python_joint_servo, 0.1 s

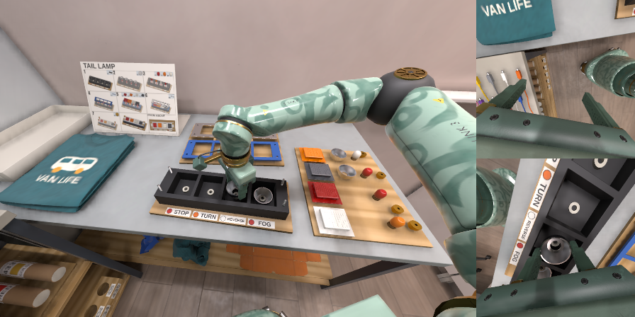R joints 112 27 -103 111 -116 94 -53, 463 -79 851, 0 0 -100, 95 31 0, 55. L joints 113 83 -77 110 153 -141 42, 425 445 993, 0 0 -100, -66 -75 0, 110. Torso joints 209. Base. Head -14 46. Camera 204 -20 1243, 68 -17 -72, -25 -97 0
right.servo_j([1.947, 0.464, -1.801, 1.934, -2.021, 1.636, -0.919])
right.gripper.move(0.055)
left.servo_j([1.964, 1.450, -1.344, 1.922, 2.670, -2.461, 0.732])
left.gripper.move(0.110)
torso.move(0.209)
base.move(0.000, 0.000, 0.000)
head.move(-0.249, 0.797)

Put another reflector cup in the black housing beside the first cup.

right.servo_j([1.917, 0.463, -1.818, 1.932, -2.047, 1.610, -0.902])
right.gripper.move(0.052)
